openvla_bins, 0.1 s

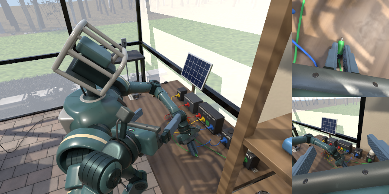R 30 52 469, 54 -41 74, 83 8 -56, 110. L 262 299 928, 39 92 3, -81 36 -46, 13. Base. Camera 1575, -6 -85 -52

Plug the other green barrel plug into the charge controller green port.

128 128 128 128 128 128 255 128 122 125 128 126 127 1 128 128 128
